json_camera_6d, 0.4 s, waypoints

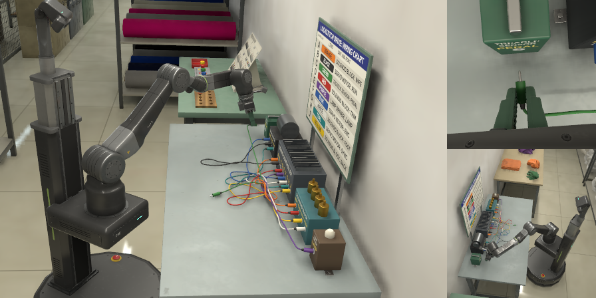R 135 -122 2217, 25 87 44, 9 43 -90, 11. Base. Camera 921, 5 -90 -43
{"arm": {"position": [0.135, -0.122, 2.217], "rotation": [0.965, -0.261, -0.027, 0.091, 0.428, -0.899], "gripper": 0.011}, "base": [0.000, 0.000, 0.000]}

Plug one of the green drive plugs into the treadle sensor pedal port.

{"arm": {"position": [0.156, -0.104, 2.230], "rotation": [0.964, -0.262, -0.034, 0.087, 0.435, -0.896], "gripper": 0.000}, "base": [0.000, 0.000, 0.000]}
